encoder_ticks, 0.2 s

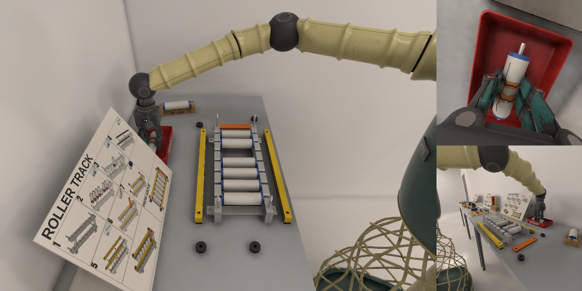R joints 91 15 66 56 -76 -71 -73, 966 -73 34, 1 0 -100, 93 36 1, 35. Torso joints 687. Base. Camera 466 578 665, 26 -73 -63, -93 -36 2
3085,2221,2801,2683,1185,1238,1219,35,687,0,0,2048

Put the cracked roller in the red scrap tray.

3082,2219,2799,2680,1185,1243,1219,1,687,0,0,2048
